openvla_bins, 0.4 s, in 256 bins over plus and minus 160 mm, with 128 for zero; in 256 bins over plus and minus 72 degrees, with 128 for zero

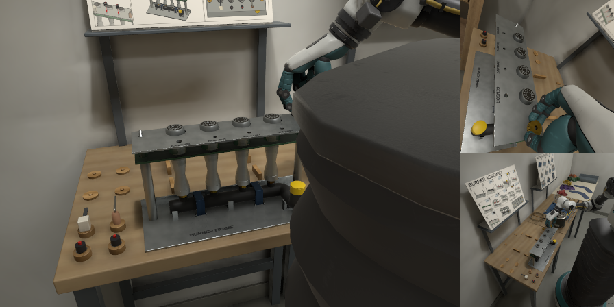R 137 -84 625, 2 90 44, -95 -12 29, 16, tips 18 32 123, 24 61 124, 7 64 124, -10 41 57, -22 41 51. Base. Camera 393, -2 -90 -44

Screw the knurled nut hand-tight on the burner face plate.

128 128 128 128 146 137 2 128 128 128 128 128 128 128 128 128 128 129 127 128 129 127 128 128 128
